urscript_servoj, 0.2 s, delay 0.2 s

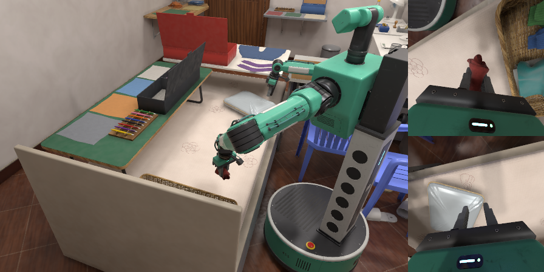R joints 53 44 -59 85 63 -83 7, 664 -306 231, 13 7 -99, -45 89 0, 36. L joints 19 92 -63 122 65 -48 32, 335 474 172, 7 -5 -100, 13 99 -4, 22. Torso joints 549. Base. Camera -406 1269 1150, 61 -55 -57, -67 -75 0
servoj([0.9336, 0.7598, -1.0279, 1.4876, 1.1030, -1.4550, 0.1298]) # right
rq_move(172) # right
servoj([0.3343, 1.6107, -1.0920, 2.1281, 1.1272, -0.8356, 0.5601]) # left
rq_move(203) # left
set_torso([0.549])
set_base([0.000, 0.000, 0.0000])

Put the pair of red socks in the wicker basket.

servoj([0.2882, 1.7082, -1.1245, 2.0690, 1.2585, -0.6962, 0.1010]) # left
rq_move(207) # left
